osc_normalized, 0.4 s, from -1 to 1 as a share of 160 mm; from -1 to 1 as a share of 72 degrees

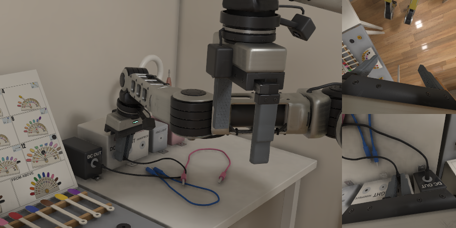R 416 -583 48, 11 -16 -98, 82 57 0, 11. L 398 63 338, 0 0 -100, 0 100 0, 110. Base. Camera 658 614 555, -28 -91 -31, -96 28 5

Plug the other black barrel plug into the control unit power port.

[0.020, -0.027, -0.005, 0.000, 0.000, 0.000, 1.00, 0.000, 0.000, 0.000, 0.000, 0.000, 0.000, -1.00, 0.000, 0.000, 0.000]
